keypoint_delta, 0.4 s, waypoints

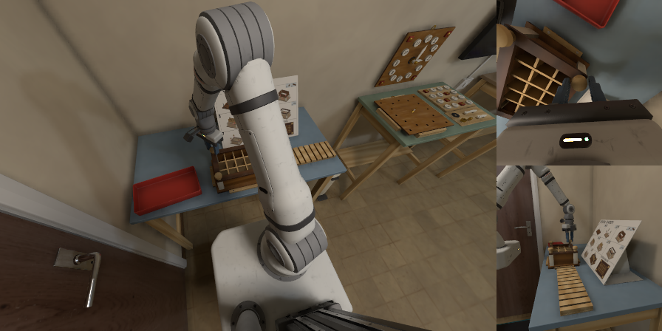R -157 621 511, 1 100 0, -81 1 59, 36. Base. Camera 738, 0 83 56, 100 0 0

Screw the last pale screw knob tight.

R500500500497500544503499456
